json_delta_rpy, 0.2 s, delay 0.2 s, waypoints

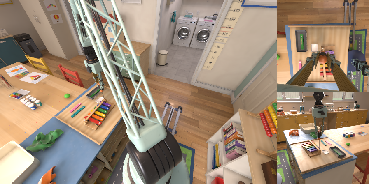R 654 -386 1009, 0 0 -100, -99 16 0, 31. Camera 17 136 1648, 32 -65 -69, -90 -44 0

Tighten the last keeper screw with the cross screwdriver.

{"arm": {"position": {"x": -1.2, "y": -0.5, "z": -3.3}, "rotation": {"roll": 0.0, "pitch": 0.0, "yaw": 0.1}, "grip": 0.00}}
